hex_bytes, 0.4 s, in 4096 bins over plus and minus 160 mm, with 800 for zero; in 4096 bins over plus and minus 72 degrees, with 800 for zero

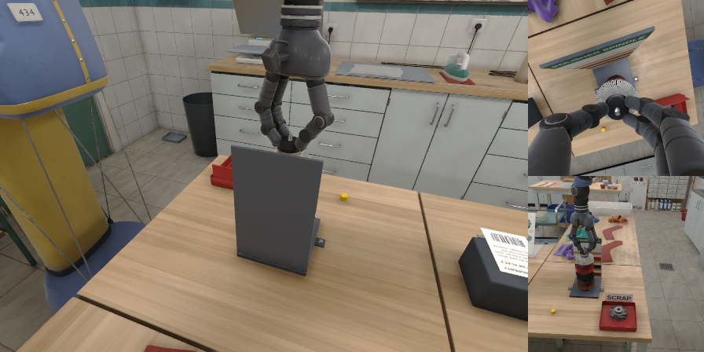R 53 210 461, -1 100 0, -76 0 65, 24, tips 0 -23 175, 15 23 177, -15 22 177. Camera 460, 1 54 84, 100 -1 0

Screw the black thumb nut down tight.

80880D80D7FF800CB1F15800800800800800800800800800
